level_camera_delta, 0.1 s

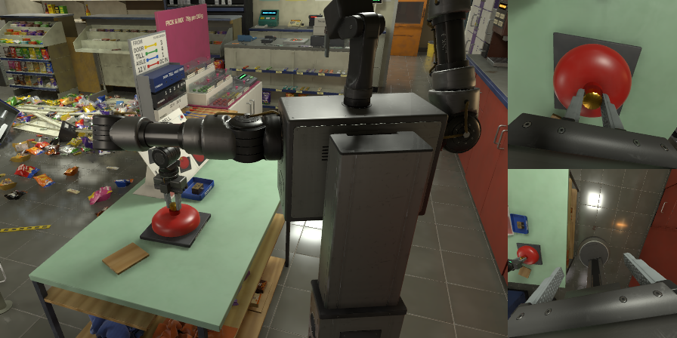R 295 230 1242, 0 100 0, 100 0 5, 110. L -309 742 1130, 0 100 0, 93 0 -35, 31. Base. Camera 1623, -1 47 88, 100 2 0

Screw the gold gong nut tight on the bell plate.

R500500501 L500500501500523500489 B500500500
